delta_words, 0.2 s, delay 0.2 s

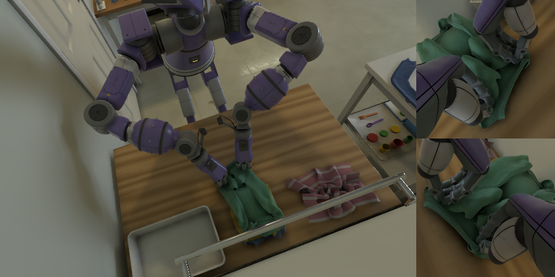R -56 857 317, 0 100 -1, 80 -1 -61, 0, tips 16 48 120, 23 53 124, 4 56 123, -12 54 121. L 31 856 372, 0 100 0, -2 0 100, 0, tips 15 -43 122, 21 -54 124, 4 -55 124, -12 -56 121. Base. Camera 872, -10 86 50, 99 11 0

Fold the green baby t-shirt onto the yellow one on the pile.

R right 1 down 4 tipaway 0t503520490i497485493m500493497r500498500 L down 4 near 1 tipaway 0t501498503i500504501m500504502r500508500 B500500500
